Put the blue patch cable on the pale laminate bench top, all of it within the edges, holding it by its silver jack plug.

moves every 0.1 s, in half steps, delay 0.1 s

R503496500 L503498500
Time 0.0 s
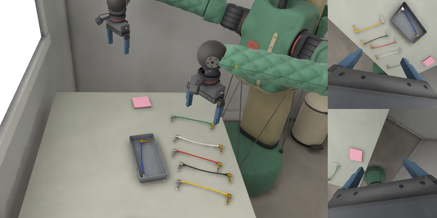C538 R465684586500600500432500574110e484648710 L547673461500600500432500573110e673635463

L496502499500496500500
L485508496500490500500
L466518488500480500500
L444528481500470500473
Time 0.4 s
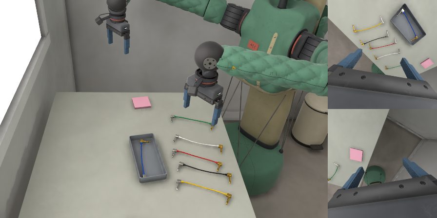C538 R465684586500600500432500574110e484648710 L544674461500600500429500570110e671636463

L427540476500460500500
L419548474499454502465e404520522
R504496501 L417554473499452502500e403522526
L416556475499450502463e395530530
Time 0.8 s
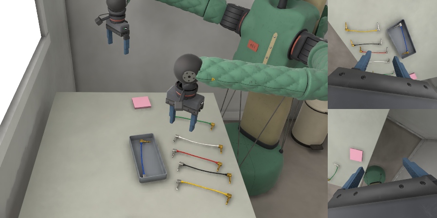C538 R464684586500600500432500574110e483648710 L529684456501600500412500547054e657638465

L420562476499450502500e397540531
L423570475499450502488e397546534
L432574477499450502500e406550533
L438582479499450502500e410556534
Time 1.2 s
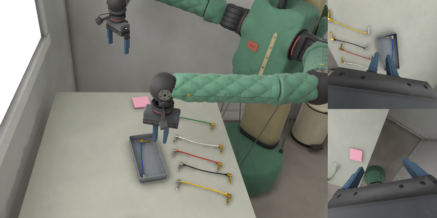C538 R465684586500600500432500574110e484648710 L512698450501600501401501513020e640643471

L454580484499456502500e427558529
L470574489499466502500e440550524
L487556495499478502500e459544516
L494538498e472534513
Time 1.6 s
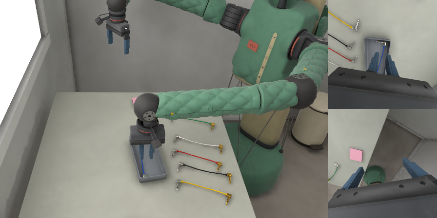C538 R464684586500600500432500574110e484648710 L502714447501600501401501484020e628652475

L501522498e474528510
L503508500
hold
hold
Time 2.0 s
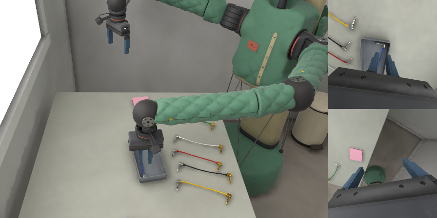C538 R465684586500600500432500574110e484647710 L502719447500600500402500482020e627655475

L503496500
hold
hold
L506494499
L507492501
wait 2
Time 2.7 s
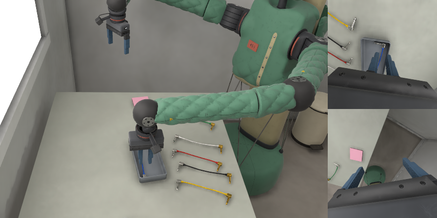C538 R465684586500600500432500574110e484647710 L502718447500600500402500482020e627655475

L503498500
hold
L504504501
L506512499500498500500
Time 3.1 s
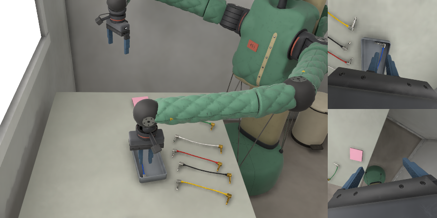C538 R465684586500600500432500574110e484647710 L502718447500600500402500482020e627655475

L508524499
L508532499
L507536501
L503536502
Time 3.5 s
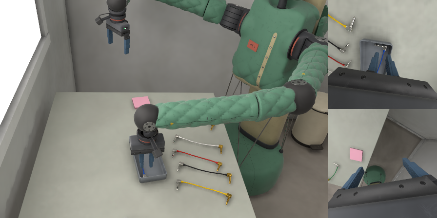C538 R465684586500600500432500574110e484647710 L503724447500600500402500482020e628657474

L499530502
L497528500
L498524499
L501522498e476520514
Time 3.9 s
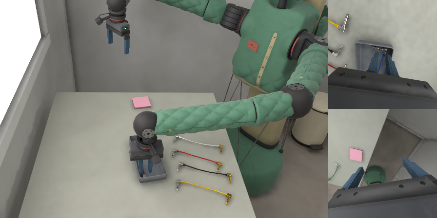C538 R465684586500600500432500574110e484648710 L503731447500600500402500482020e627661474

L503516500e477518513
L504508501
L504504501
hold
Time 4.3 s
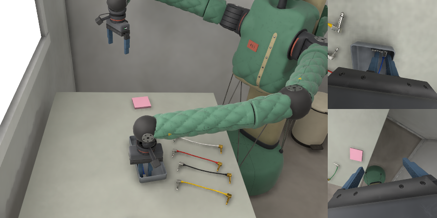C538 R465684586500600500432500574110e484648710 L503734447500600500402500482020e627663474

L503498500500498500479
hold
hold
hold
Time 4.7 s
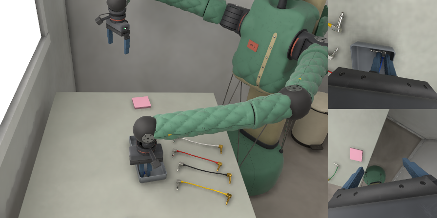C538 R465684586500600500432500574110e484648710 L503735447500600500402500481012e626663474

hold
hold
L503484502
L503470505
L501452511
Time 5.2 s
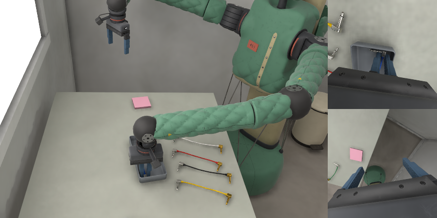C538 R465684586500600500432500574110e484648710 L503734447501600500402501481012e627663474

L499440517
L497424526e479474517
L496414535e480466520
L494408543e481464521
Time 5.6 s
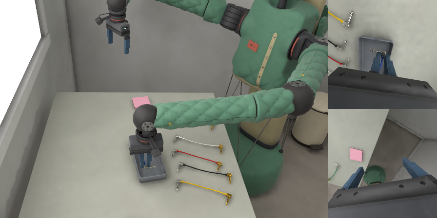C538 R465684586500600500432500574110e484647710 L502723450500600500402500481012e627657474

L496418548e478472521
L495422549e476474522
L494426546e474474523
L495426542
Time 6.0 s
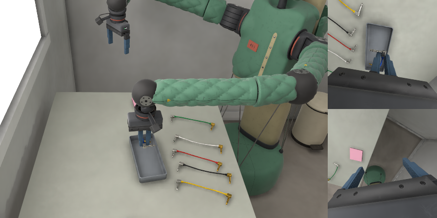C538 R465684586500600500432500574110e484648710 L500706459500600500402500481012e627647476

L497430533
L500436523
L500444516
L503456510
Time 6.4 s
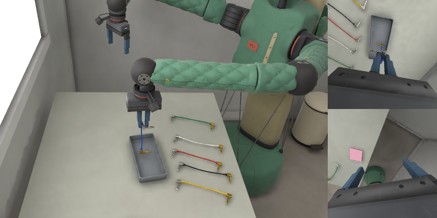C538 R465684586500600500432500574110e484647710 L499692467500600500402500481012e626640479

L503468505
L503480502
hold
hold
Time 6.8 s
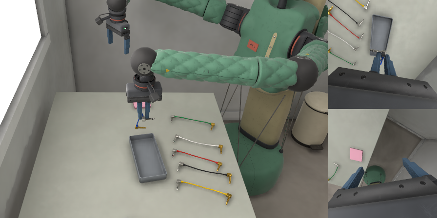C538 R465684586500600500432500574110e484647710 L499685468500600500402500481012e626638480

hold
hold
hold
L497496508499502502500
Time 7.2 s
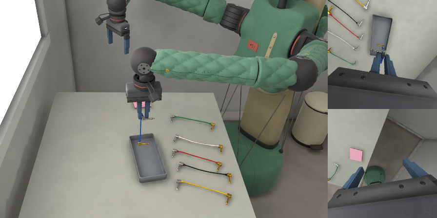C538 R465684586500600500432500574110e484647710 L498685468500600500402500481012e625638480

L488496519e467506520
L479498534500504500500e455506528
L471496546500506500500e450512532
L462498559500508500500e439516539
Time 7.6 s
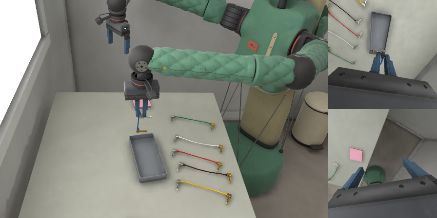C538 R465684586500600500432500574110e484647710 L496685472500600500402500482012e623637482

L454498565500510500500e433516547
R503496500 L449498572500510500500e427514555
L448498576502510501500e427516557
L447500578500510503500e423518559
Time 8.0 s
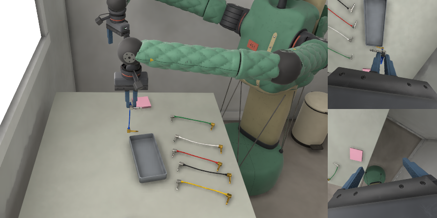C538 R464684586500600500432500574110e483647710 L486685485501600500401501489012e613637489

L449508572499510502500e428524560
L456520560500510500500e433530557
L464532546500510500500
L474544523502508501500
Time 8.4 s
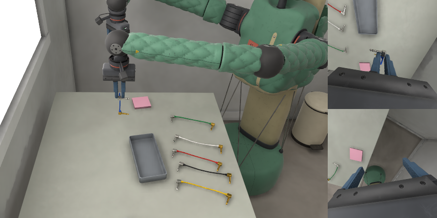C538 R464684586500600500432500574110e484647710 L474688499500600500400500496012e602639498

R504496498 L481552505500508503500
L490558480
L499562466500502500500
L501562453e475550513
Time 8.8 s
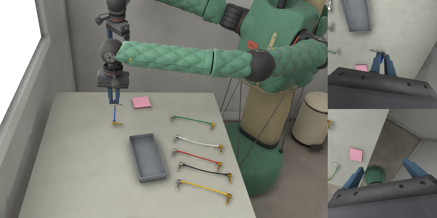C538 R464684586500600500432500574110e483647710 L469699501500600500400500501012e598646500

L502562448
L503562447
L502566448
L503568454
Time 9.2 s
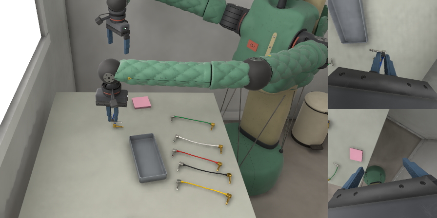C538 R464684586500600500432500574110e484647710 L469712491500600500400500502012e597653499

L503568464
L502564471e470550525
L503556480
L504540488
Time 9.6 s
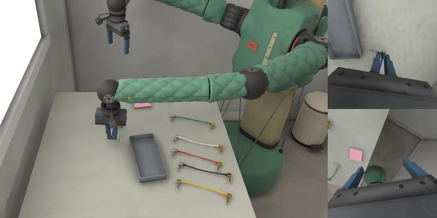C538 R464684586500600500432500574110e483647710 L469727482500600501400500501012e596662499

L503532492
L502518497
L503510500
hold
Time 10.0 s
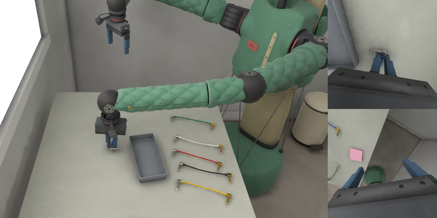C538 R465684586500600500432500574110e484647710 L469735480500600500400500501012e595666499

L504498501
hold
hold
L504496501500500500514
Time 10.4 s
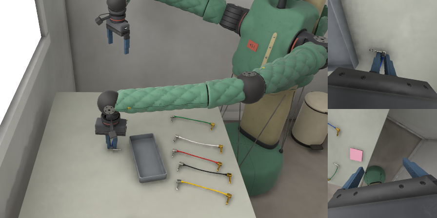C538 R464684586500600500432500574110e484647710 L469735480500600500400500501012e595667499

hold
hold
hold
L504490501
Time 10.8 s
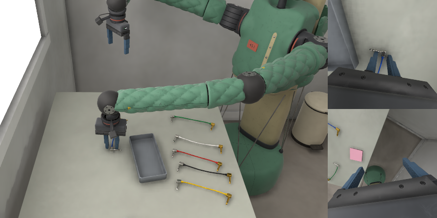C538 R464684586500600500432500574110e484647710 L469735480500600500400500501026e595667499

L504480501
L504460501
L504438501
L512420504
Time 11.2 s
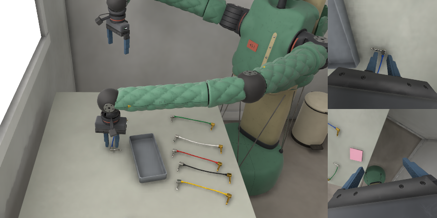C538 R464684586500600500432500574110e484647710 L469732480500600500400500502026e595665499

L527412511e504462501
L539416515e521456489
L548428520
L548448520
